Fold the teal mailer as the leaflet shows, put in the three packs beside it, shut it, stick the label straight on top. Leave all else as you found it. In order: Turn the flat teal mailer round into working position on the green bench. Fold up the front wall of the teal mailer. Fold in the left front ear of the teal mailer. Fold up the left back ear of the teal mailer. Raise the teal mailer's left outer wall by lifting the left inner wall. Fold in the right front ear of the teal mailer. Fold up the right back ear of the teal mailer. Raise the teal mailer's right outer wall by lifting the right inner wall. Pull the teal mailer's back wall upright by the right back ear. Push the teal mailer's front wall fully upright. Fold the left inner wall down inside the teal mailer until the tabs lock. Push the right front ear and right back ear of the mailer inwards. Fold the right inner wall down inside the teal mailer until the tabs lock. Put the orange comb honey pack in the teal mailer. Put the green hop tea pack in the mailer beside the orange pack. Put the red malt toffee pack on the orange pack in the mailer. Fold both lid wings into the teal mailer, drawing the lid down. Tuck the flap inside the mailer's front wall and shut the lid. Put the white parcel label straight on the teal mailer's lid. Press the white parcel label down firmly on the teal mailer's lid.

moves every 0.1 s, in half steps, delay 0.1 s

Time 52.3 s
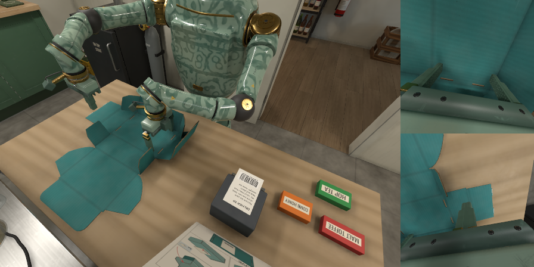C548 R400619390497600501414496551000e388565460 L466640366500600500551500586110e535601371

R443526585
R453540571
R465556552
R479562531
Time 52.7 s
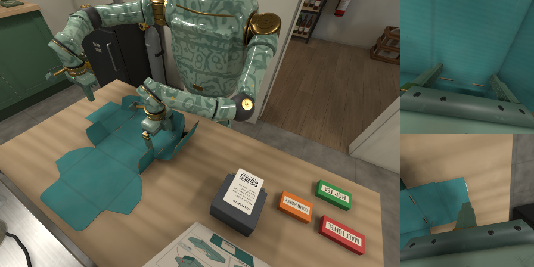C548 R388625408497600501414497551000e381568479 L466640366500600500551500586110e535601371

R490562514
R497552503
R503536497
R511518490
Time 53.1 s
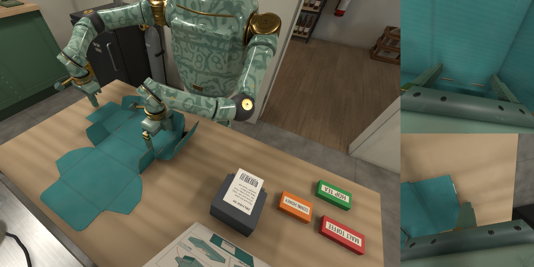C548 R385638413497600502414496551000e381574483 L466640366500600500551500586110e535601371

R515504488
R515498488
R509488490
R509476490
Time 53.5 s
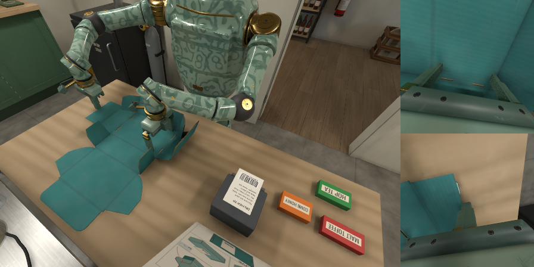C548 R387639412496600502414496551000e381575482 L466640366500600500551500586110e535601371

R513466487
R519460483499500496500
R526456478495500493500
R537458472494500487500
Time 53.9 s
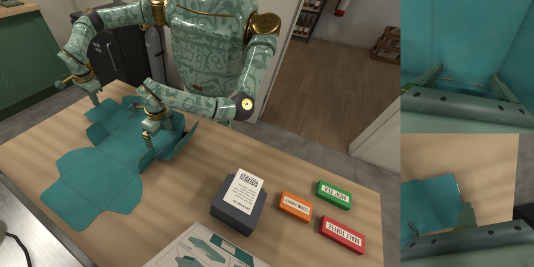C548 R389632411496600503414495551000e381572481 L466640366500600499550500586110e535601371

R548462467490498482500
R557472463486498477500
R558486461485500475500
R553494463488502477500
